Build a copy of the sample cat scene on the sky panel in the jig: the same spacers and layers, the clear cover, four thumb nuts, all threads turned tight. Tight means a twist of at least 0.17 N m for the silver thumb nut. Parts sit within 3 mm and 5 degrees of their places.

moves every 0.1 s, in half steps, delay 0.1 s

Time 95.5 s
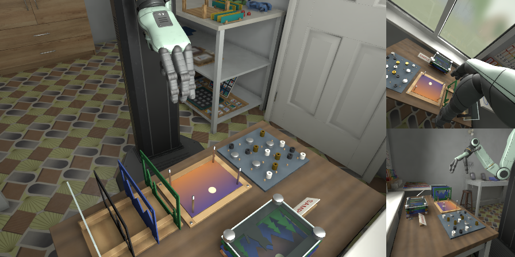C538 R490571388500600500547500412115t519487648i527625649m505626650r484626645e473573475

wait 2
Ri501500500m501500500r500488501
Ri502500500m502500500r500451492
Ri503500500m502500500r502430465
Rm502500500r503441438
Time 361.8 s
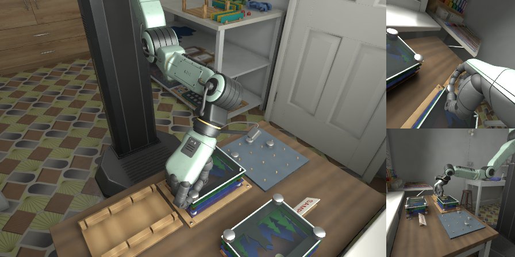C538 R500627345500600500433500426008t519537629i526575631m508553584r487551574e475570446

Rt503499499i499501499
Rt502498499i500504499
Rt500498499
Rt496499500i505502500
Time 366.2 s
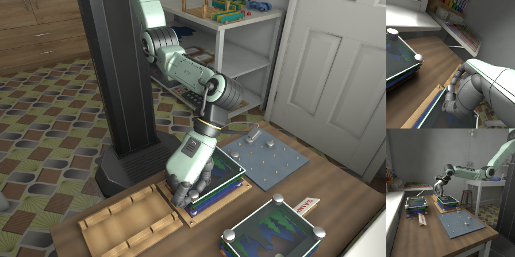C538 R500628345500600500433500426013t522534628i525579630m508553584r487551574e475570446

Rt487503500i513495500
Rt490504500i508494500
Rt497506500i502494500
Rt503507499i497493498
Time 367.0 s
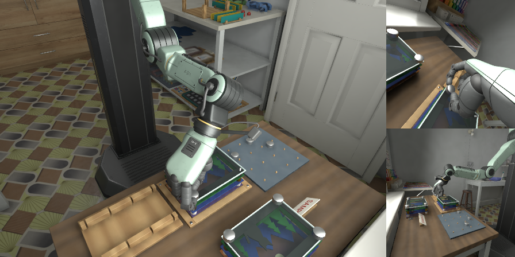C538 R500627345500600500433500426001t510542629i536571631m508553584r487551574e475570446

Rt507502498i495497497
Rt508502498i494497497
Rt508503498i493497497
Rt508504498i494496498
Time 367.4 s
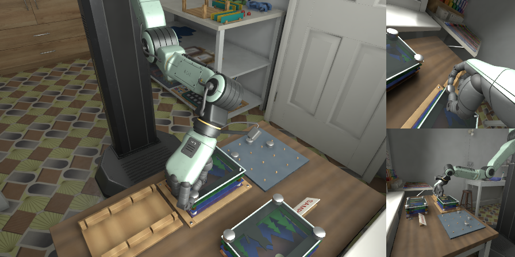C538 R500628345500600500433500426006t515538629i531574631m508553584r487551574e475570446

Rt507504498i495495498
R500500500t506505498
Rt503499499i498500499
Rt502498499i500504499
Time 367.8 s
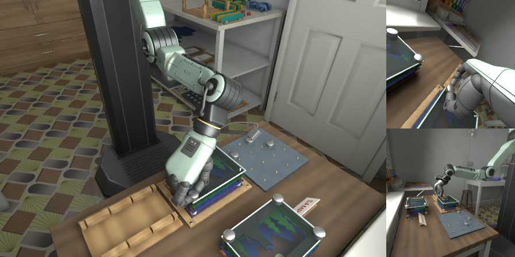C538 R500628345500600500433500426009t522536629i524575631m508553584r487551574e475570446

Rt501497499
Rt497498500i504502500
Rt491500500i509499500
Rt486503500i512496500
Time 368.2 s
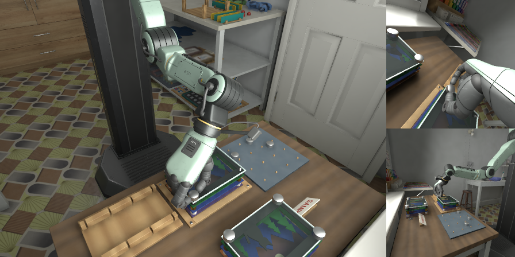C538 R500628345500600500433500426013t521534628i527579630m508553584r487551574e475570446

Rt487504500i510495500
Rt494505500i505494500
Rt501507500i499493499
Rt505508499i495492498
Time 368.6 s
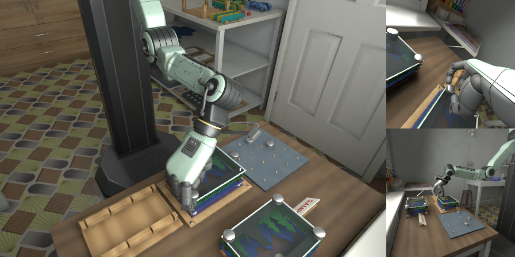C538 R500628345500600500433500426005t507538628i538573630m508553584r487551574e475570446

Rt506506499
hold
Rt506503499i496496498
Rt507502498i495497497
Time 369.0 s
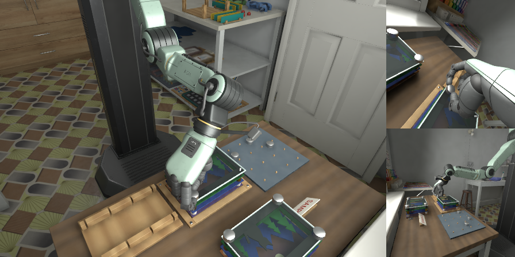C538 R500627345500600500433500426001t510542629i536571631m508553584r487551574e475570446

Rt508502498i494497497
Rt508502498i494497498
Rt508503498i494496498
Rt508504498i495495498
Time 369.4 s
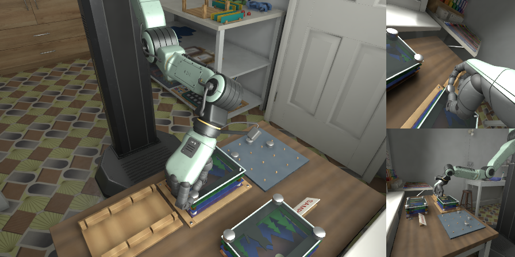C538 R500628345500600500433500426007t517538629i530574631m508553584r487551574e475570446

Ri496495498
Rt503499499i497500499
Rt502499499i499502499
Rt501497499i500504499
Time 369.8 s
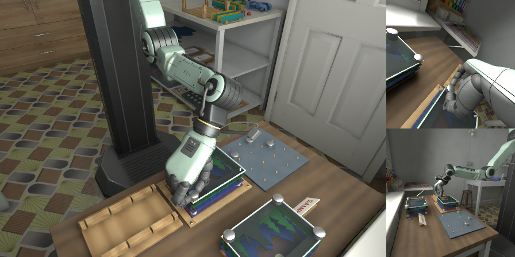C538 R500628345500600500433500426009t522536629i524576631m508553584r487551574e475570446

Rt499498500i503503500
Rt493499500i507501500
Rt488502500i511497500
Rt487504500i512495500
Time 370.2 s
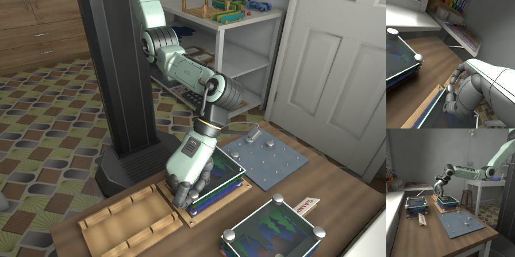C538 R500628345500600500433500426013t518534628i529579630m508553584r487551574e475570446

Rt491505500i507494500
Rt498506500i501494499
Rt504507499i497493498
Rt506507499i496493498
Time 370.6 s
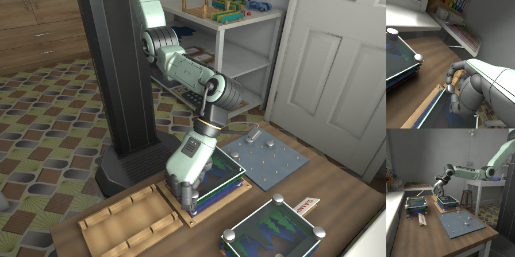C538 R500628345500600500433500426003t508540628i537572630m508553584r487551574e475570446

Rt505504499i496495498
Rt505503499i496496498
Rt506502499i495496498
Rt507502498i494497498
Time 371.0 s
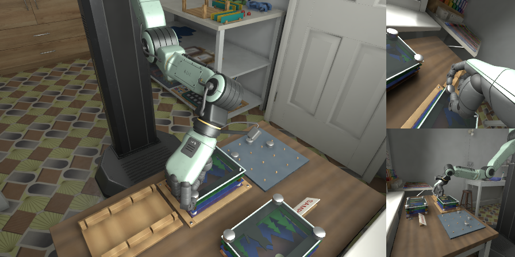C538 R500628345500600500432500426002t511541629i535571630m508553584r487551574e475570446

Rt508502498i494497498
Rt509503498i494496498
Rt509504498i495496498
Ri496495498
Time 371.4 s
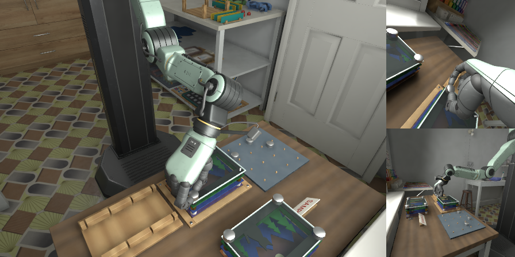C538 R500628345500600500432500426007t518538629i528575631m508553584r487551574e475570446

Rt505505497i497495497
Rt502499499i498501499
Rt502498499i500504499
Rt500497500i501504500
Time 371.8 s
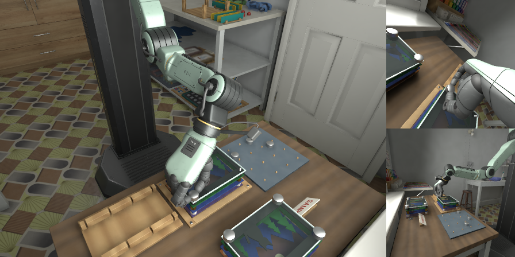C538 R500628345500600500433500426010t522536628i524576630m508553584r487551574e475570446

Rt496499500i505502500
Rt490500500i510498500
Rt486503500i512495500
Rt489504500i509494500
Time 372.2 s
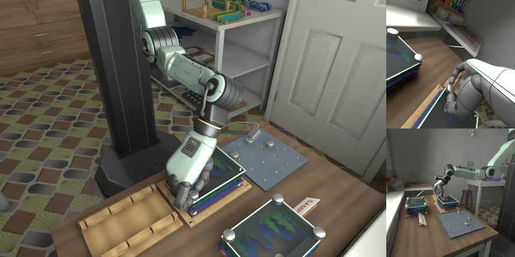C538 R500628345500600500433500426012t515535628i532578630m508553584r487551574e475570446

Rt495505500i503494500
Rt502507499i498493499
Rt505508499i495493498
Rt506505499
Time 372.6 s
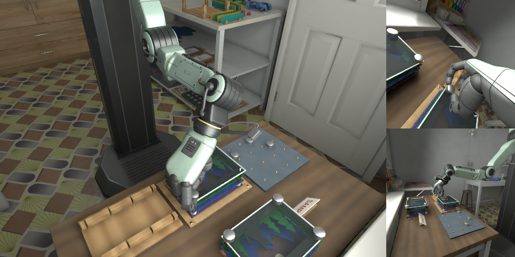C538 R500628345500600500433500426002t509541628i537571631m508553584r487551574e475570446

hold
Rt506503499i497496498
Rt506502498i495496497
Rt508502498i494497497
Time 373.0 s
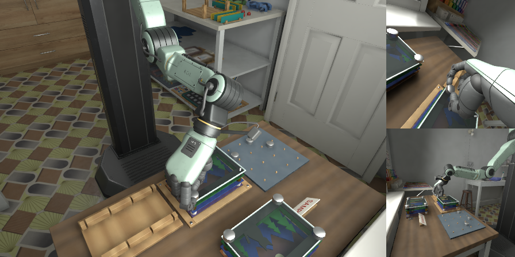C538 R500627345500600500433500426003t511541629i535572631m508553584r487551574e475570446

Rt509502498i494497497
Rt509503498i494496497
Rt508504498i495495498
Rt506504498i496494498
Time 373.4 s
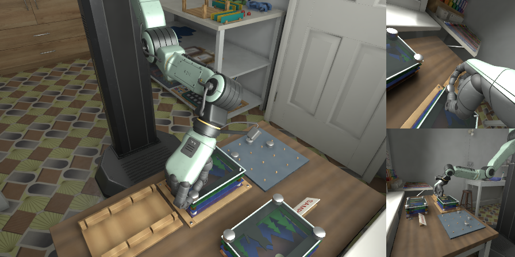C538 R500628346500600500432500426007t519538628i527575631m508553584r487551574e475570446

Rt503499500i498500500
Rt502498499i500503499
Rt501497499i500504499
Rt498498499i503503499
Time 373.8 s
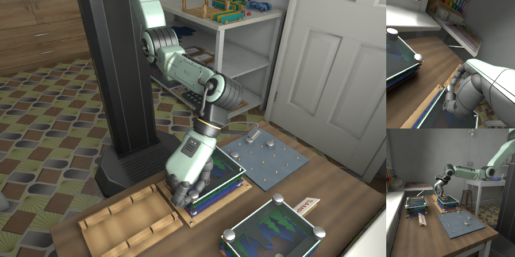C538 R500628345500600500433500426011t523535628i524578631m508553584r487551574e475570446

Rt492500500i508500500
Rt487502500i512496500
Rt487504500i511494500
Rt493505500i506494500
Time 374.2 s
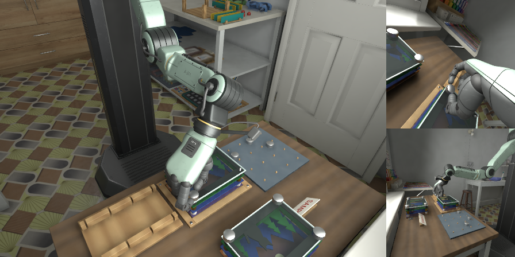C538 R500628345500600500433500426011t512535628i535577630m508553584r487551574e475570446

Rt500506500i500494499
Rt504507499i496493498
Rt505507499i495493498
Rt505504499i496495498
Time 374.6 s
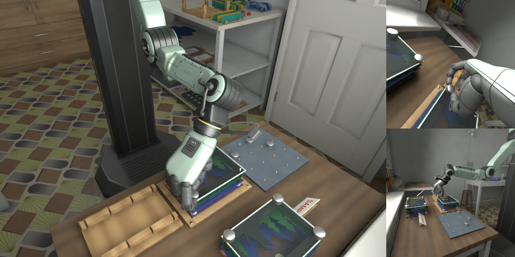C538 R500628345500600500433500426001t510542628i537571630m508553584r487551574e475570446

Rt505503499i496496498
Rt506502499i495496498
Rt507502499i495496498
Rt508502498i494496497
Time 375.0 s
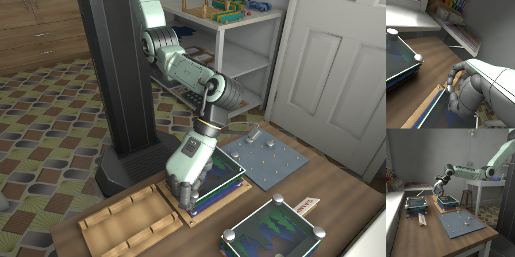C538 R500627345500600500433500426004t512540629i533572631m508553584r487551574e475570446

Rt508503498i494496497
Rt508504498i494496497
Rt507504498
Rt506505498
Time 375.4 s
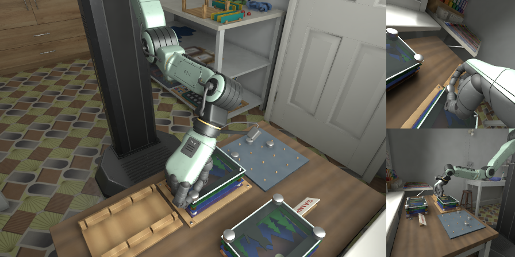C538 R500628345500600500432500426008t520537629i525575631m508553584r487551574e475570446

Rt503498500i499502500
Rt502497500i500504500
Rt499498500i501504500
Rt494499500i506501500
